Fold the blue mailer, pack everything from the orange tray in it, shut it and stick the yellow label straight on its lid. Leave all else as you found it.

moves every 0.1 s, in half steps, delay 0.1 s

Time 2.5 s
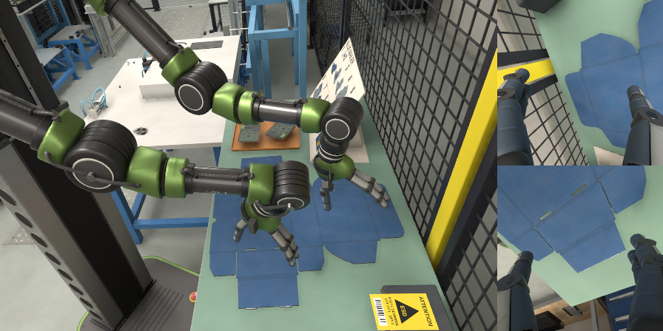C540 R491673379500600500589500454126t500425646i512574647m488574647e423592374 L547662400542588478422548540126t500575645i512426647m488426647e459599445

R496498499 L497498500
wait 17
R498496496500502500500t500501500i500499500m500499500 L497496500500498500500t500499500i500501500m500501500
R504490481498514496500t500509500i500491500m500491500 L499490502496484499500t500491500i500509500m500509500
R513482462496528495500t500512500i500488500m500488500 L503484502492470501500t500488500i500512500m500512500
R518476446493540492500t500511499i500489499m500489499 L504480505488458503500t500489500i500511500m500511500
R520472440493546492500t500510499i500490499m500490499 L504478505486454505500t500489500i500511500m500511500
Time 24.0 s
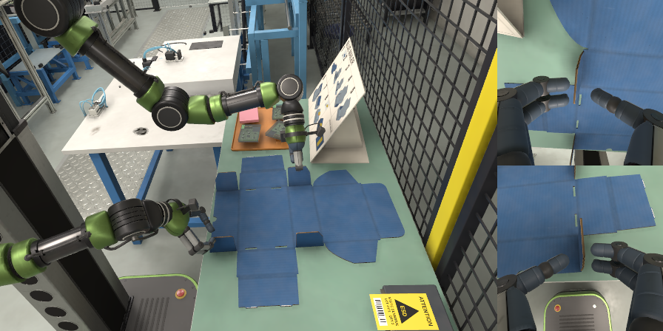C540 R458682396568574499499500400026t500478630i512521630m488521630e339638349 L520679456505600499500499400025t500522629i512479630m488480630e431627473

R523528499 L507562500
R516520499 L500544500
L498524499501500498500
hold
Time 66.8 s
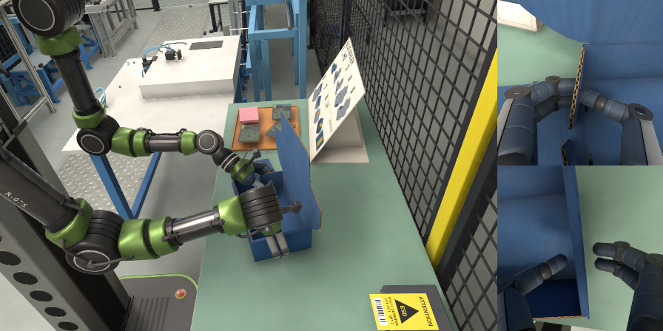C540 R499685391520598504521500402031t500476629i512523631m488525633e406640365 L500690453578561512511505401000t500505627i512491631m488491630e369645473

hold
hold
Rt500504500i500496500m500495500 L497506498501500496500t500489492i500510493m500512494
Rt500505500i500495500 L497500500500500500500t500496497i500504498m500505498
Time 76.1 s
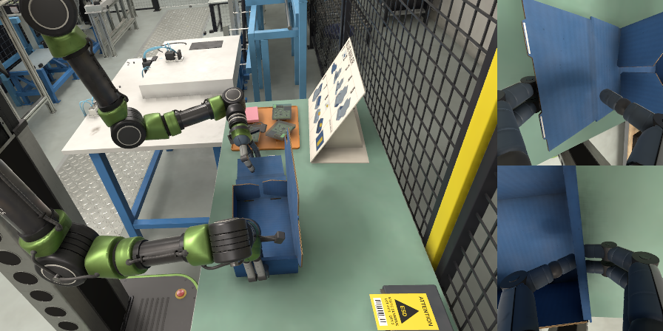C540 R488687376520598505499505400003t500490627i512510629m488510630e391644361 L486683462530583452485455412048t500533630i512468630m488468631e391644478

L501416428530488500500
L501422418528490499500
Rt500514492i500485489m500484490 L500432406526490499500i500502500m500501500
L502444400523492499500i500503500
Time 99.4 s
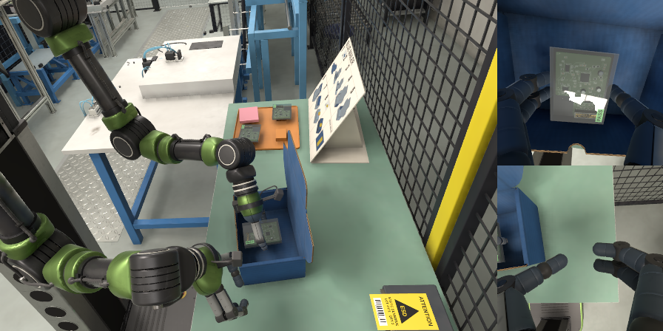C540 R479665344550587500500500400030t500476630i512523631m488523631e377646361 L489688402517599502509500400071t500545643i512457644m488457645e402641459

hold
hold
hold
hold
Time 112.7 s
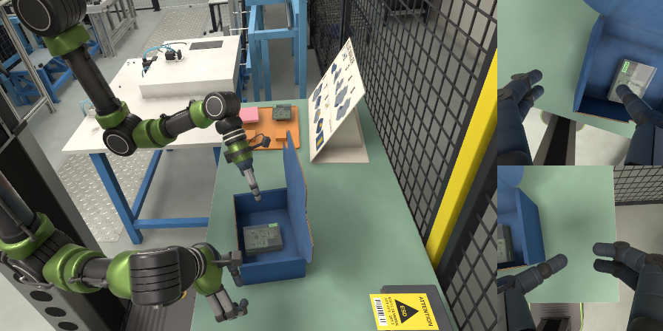C540 R479665345550587500500500400030t500476630i512523631m488523631e377646361 L484670435517598504527499404100t500559646i512442647m488442647e392644468

L498500650502468501500
L515500648502462501500
L531500647503458500500
L539500646503454500500
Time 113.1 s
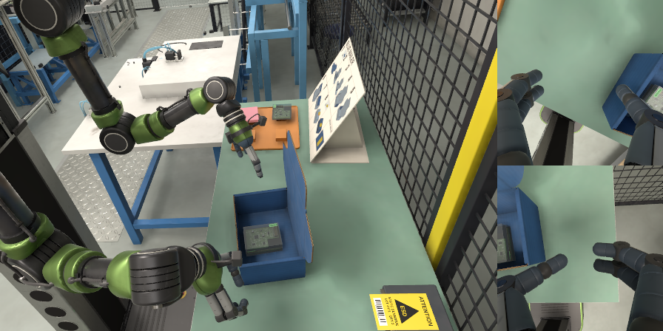C540 R479665345550587500500500400030t500476630i512523631m488523631e377646361 L484670459515599507544499410100t500559646i512442647m488442647e387645472

L545500645501452498500
L548500644501452498500
L548498644501452498500
L548498644503452500500
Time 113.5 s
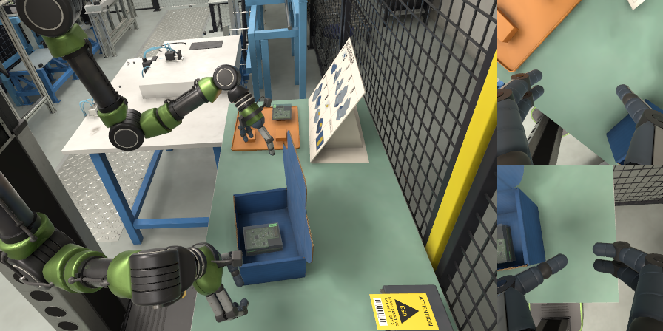C540 R479665345550587500500500400030t500476630i512523631m488523631e377646361 L492670482513599510565499424100t500559646i512442647m488442647e392644475

L548498644502452501500
L550500644503452500500
L550500644501452498500
L549500643501452498500
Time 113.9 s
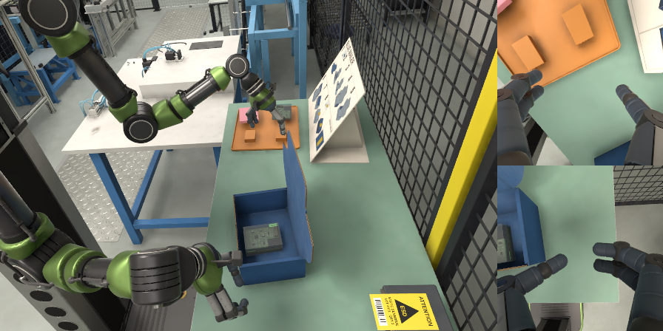C540 R479665345550587500500500400030t500476630i512523631m488523631e377646361 L500670505509599514583500444100t500559646i512442647m488442647e401642480

L548498644501452498500
L548498644503452500500
L548498644503454500500
L546506643503456500500
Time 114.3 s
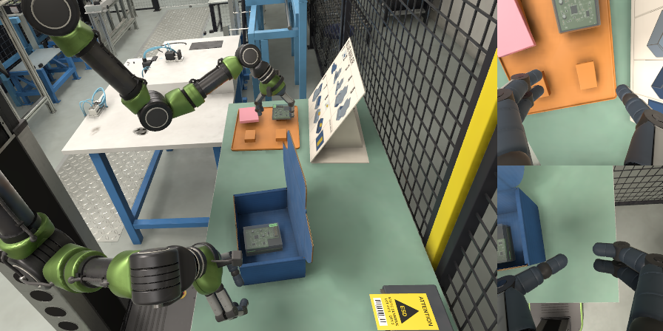C540 R479665345550587500500500400030t500476630i512523631m488523631e377646361 L508670528505599516594500467100t500559646i512442647m488442647e410637488

L540516641501460498500
L526540633501470498500
L511558620501480498500
L501552583
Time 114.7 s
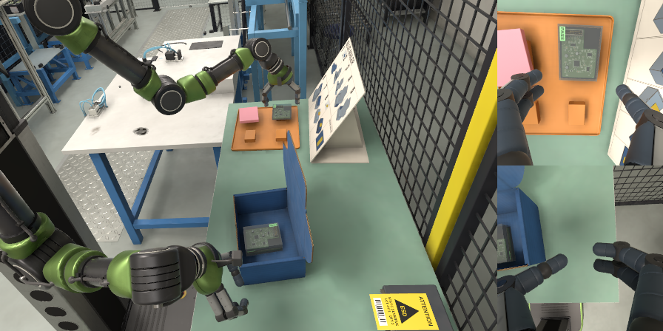C540 R479665345550587500500500400030t500476630i512523631m488523631e377646361 L514673547502599516599500486100t500559646i512442647m488442647e420630498

L497532545
hold
hold
hold
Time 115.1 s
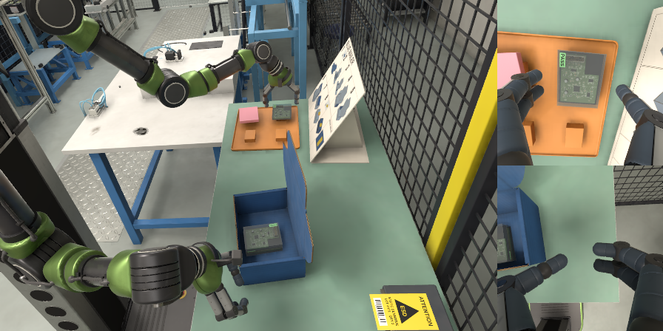C540 R479665345550587500500500400030t500476630i512523631m488523631e377646361 L514680558502599517599500490100t500559646i512442647m488442647e423627503

hold
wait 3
L498496496
hold
hold
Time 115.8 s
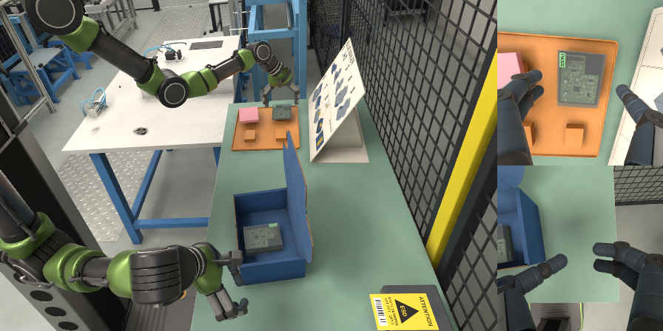C540 R479665345550587500500500400030t500476630i512523631m488523631e377646361 L514680558502599517599500490100t500559646i512442647m488442647e422627503

hold
hold
L498538499t500492500i500508500m500508500
L500572497t500488500i500511500m500512500
L500574497t500488500i500511500m500512500
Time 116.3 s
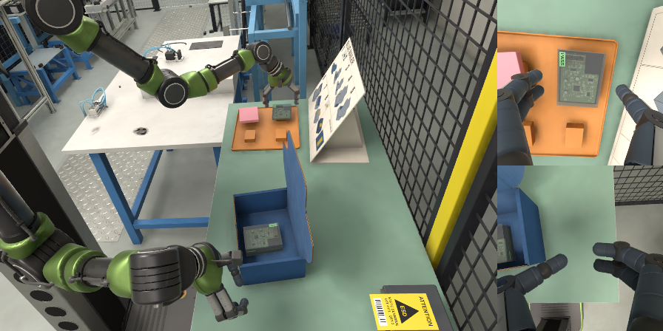C540 R479665345550587500500500400030t500476630i512523631m488523631e377646361 L514680558502598517599500490099t500558646i512442647m488443647e422627503

Lt500488494i500512495m500512494
Lt500488489i500512490m500512489
Lt500492494i500508493m500507495
Lt500495504i500503504m500503504
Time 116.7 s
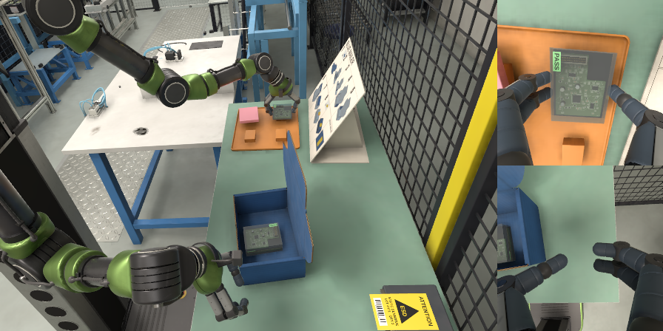C540 R479665345550587500500500400030t500476630i512523631m488523631e377646361 L514690558502599517599500490072t500546641i512457642m488457642e423627503

Lt500491506i500505506m500505506
Lt500489504i500507505m500507504
Li500508501m500508501
Lt500490499i500509499m500509499
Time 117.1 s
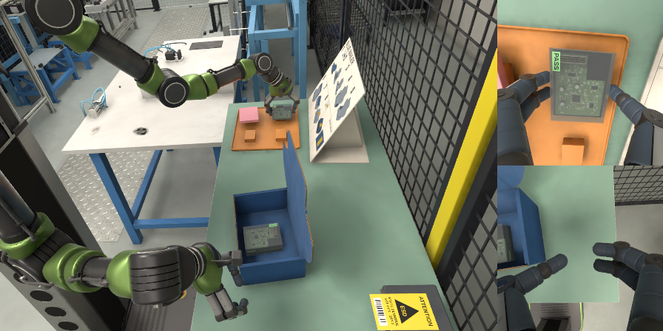C540 R479665345550587500500500400030t500476630i512523631m488523631e377646361 L514690558502598517599500490072t500544644i512455645m488456645e423627503

Lt500490498
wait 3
L495456494
L492418484500504500500
L484404451500514500500
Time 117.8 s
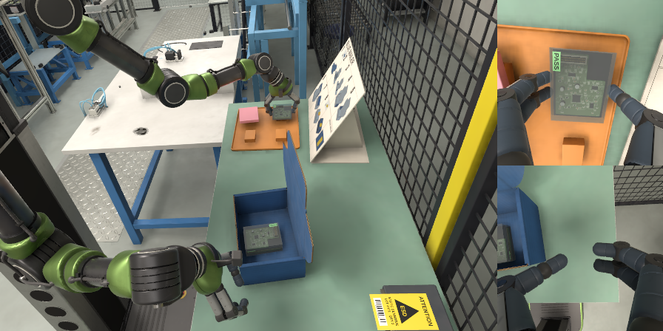C540 R479665345550587500500500400030t500476630i512523631m488523631e377646361 L514689557502599517599500490071t500545643i512456645m488456645e423627503

L471420414500526500500
L461448382500534500500
L456468368500538500500
L453482361500542500500
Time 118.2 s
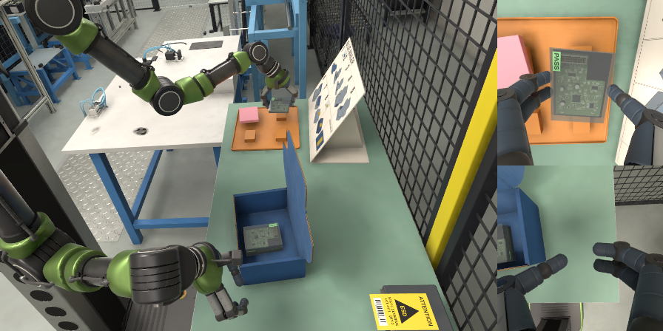C540 R479665345550587500500500400030t500476630i512523631m488523631e377646361 L511676547504598517598500479071t500545643i512456645m488456645e417632497

L454488360499542502500
L453492358499544502500
L454492357499542502500
L453492358499542502500
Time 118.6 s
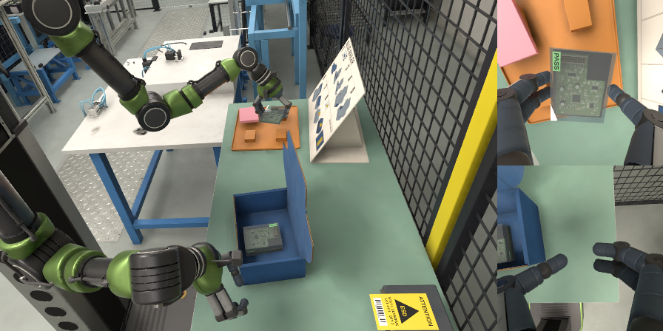C540 R479665345550587500500500400030t500476630i512523631m488523631e377646361 L504674525508598516591500458071t500545643i512456645m488456645e407639488

L454490357499542502500
L454490360499544502500
L454490360498544499500
L454492360497544500500
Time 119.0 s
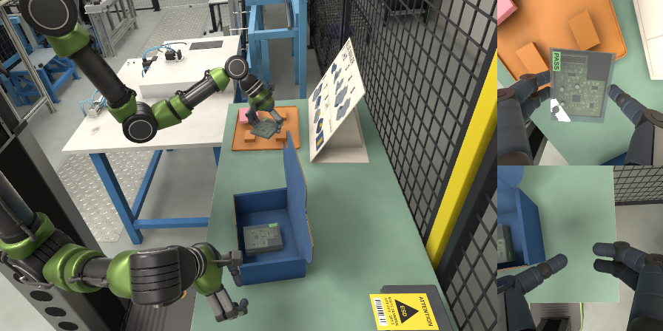C540 R479665345550587500500500400030t500476630i512523631m488523631e377646361 L497672503511598514579500438071t500545643i512456645m488456645e398642480

L454492360497542500500
L454492360499542502500
L454492360499542502500
L454490360500542500500
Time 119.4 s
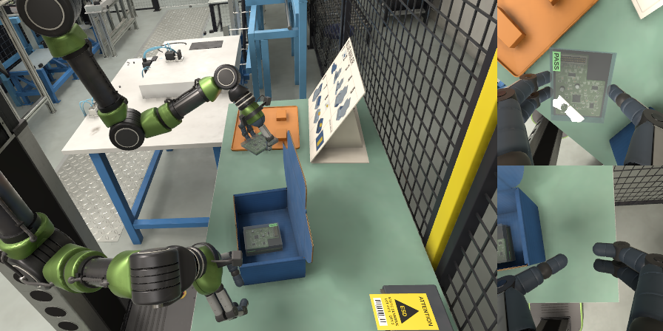C540 R479665345550587500500500400030t500476630i512523631m488523631e377646361 L491671484513598511564500424071t500545643i512456645m488456645e391644475

L457490359498542499500
L466492358498540499500
L478494357497536500500
L494496356499532502500
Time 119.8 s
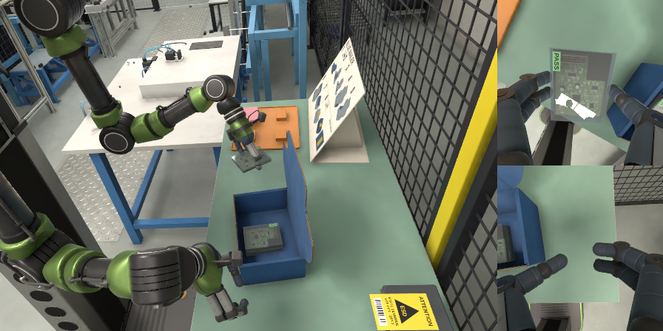C540 R479665345550587500500500400030t500476630i512523631m488523631e377646361 L484670461516598509545501411071t500545643i512456645m488456645e386645472

L507498356499528502500
L515498355497526500500
L520498355497524500500
L521498354497522500500
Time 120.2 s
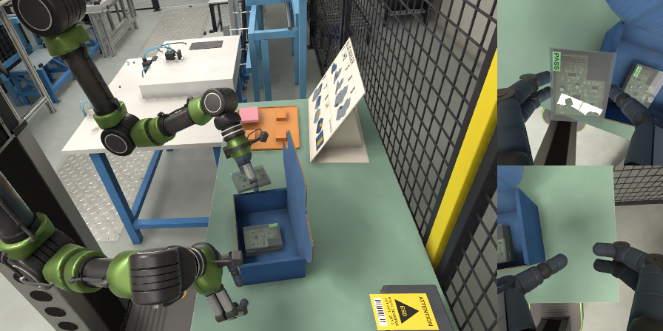C540 R479665345550587500500500400030t500476630i512523631m488523631e377646361 L484670436517598506528501404071t500545643i512456645m488456645e391644469

L521502357498522499500
L520520365498522499500
L518542381498520499500
L512566419
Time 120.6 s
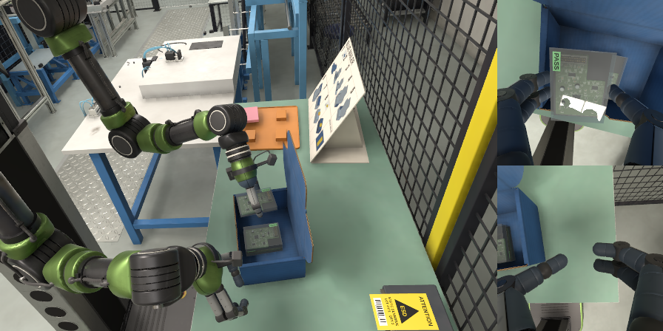C540 R479665344550587500500500400030t500476630i512523631m488523631e377646361 L487671413517599503515501401071t500545643i512456645m488456645e400642462

L505582456
L501580486
L498568499
L499544502
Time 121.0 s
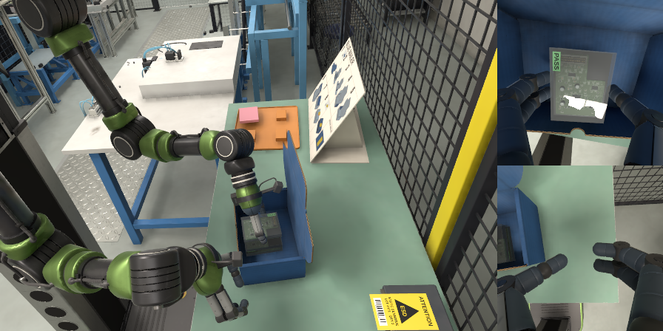C540 R479665344550587500500500400030t500476630i512523631m488523631e377646361 L489682402517599502510500400071t500545643i512456645m488456645e402641459

hold
L499508502
hold
hold
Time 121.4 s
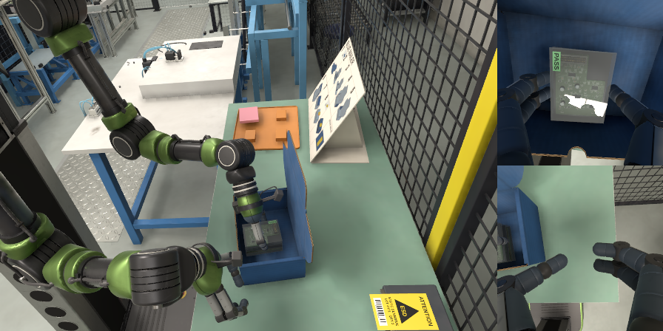C540 R479665344550587500500500400030t500476630i512523631m488523631e377646361 L489687402517598502510500400071t500545643i512456645m488456645e401641459

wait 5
L499498502
hold
hold
Lt500495500i500504500m500504500
Lt500499500i500500501m500500501
L499498502t500502502i500498501m500498502
Lt500503502i500498501m500498501
Lt500504502i500497501m500497501
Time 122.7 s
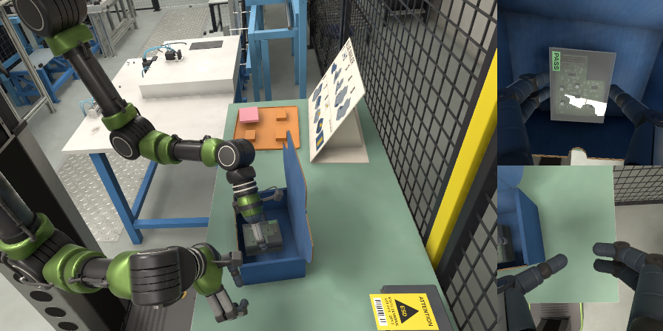C540 R479665344550587500500500400030t500476630i512523631m488523631e377646361 L489688402517598502510500400075t500546644i512454646m488454646e401641459

Lt500507500i500493500m500493500
Lt500511500i500489500m500489500
Li500491500
Lt500505500i500495500
